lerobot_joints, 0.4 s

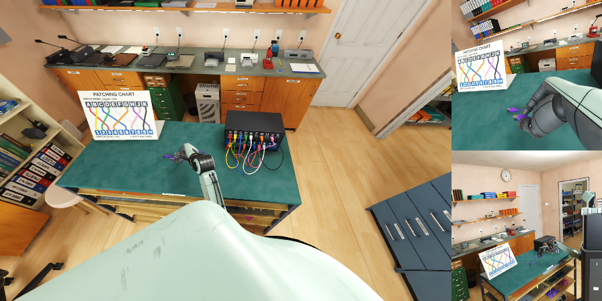R joints -78 7 115 19 -69 43, 83 593 952, -62 41 -67, 58 81 -4, 0, tips 20 42 149, 22 68 150, 8 53 78, -13 50 70. Torso joints 633. Base. Head 59 52. Camera 69 65 1606, 32 53 -79, 86 -51 0
{"j1.pos": -78.0, "j2.pos": 7.3, "j3.pos": 114.6, "j4.pos": 19.3, "j5.pos": -69.0, "j6.pos": 43.4, "grip.pos": 0, "thumb_x.pos": 20.0, "thumb_y.pos": 41.6, "thumb_z.pos": 148.6, "index_x.pos": 21.7, "index_y.pos": 68.1, "index_z.pos": 150.4, "middle_x.pos": 8.2, "middle_y.pos": 53.4, "middle_z.pos": 77.7, "ring_x.pos": -13.3, "ring_y.pos": 50.4, "ring_z.pos": 69.5, "t1.pos": 632.6, "forward.pos": 0.0, "left.pos": 0.0, "turn_left.pos": 0.0, "pan.pos": 59.0, "tilt.pos": 52.0}

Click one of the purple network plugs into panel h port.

{"j1.pos": -75.9, "j2.pos": 1.5, "j3.pos": 129.0, "j4.pos": 12.0, "j5.pos": -76.3, "j6.pos": 59.4, "grip.pos": 0, "thumb_x.pos": 22.1, "thumb_y.pos": 54.6, "thumb_z.pos": 144.4, "index_x.pos": 23.7, "index_y.pos": 56.3, "index_z.pos": 145.8, "middle_x.pos": 8.2, "middle_y.pos": 53.8, "middle_z.pos": 76.6, "ring_x.pos": -13.3, "ring_y.pos": 51.3, "ring_z.pos": 68.1, "t1.pos": 632.6, "forward.pos": -0.1, "left.pos": 0.0, "turn_left.pos": 0.0, "pan.pos": 59.0, "tilt.pos": 52.0}
